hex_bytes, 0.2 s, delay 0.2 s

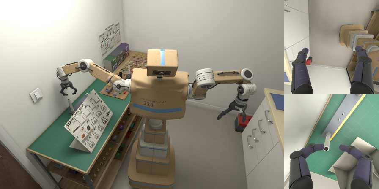R -630 976 1136, 1 100 -1, 98 -1 22, 36, tips 0 -27 130, 0 26 131. L 553 780 689, 0 100 0, -99 0 13, 126, tips 0 75 146, 0 -74 147. Base. Camera 1164, 1 65 76, 100 -1 0

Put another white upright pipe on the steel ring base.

7F37F3804800800800B648008008008008008008158088008067F88000008008008008008008007C88297D4
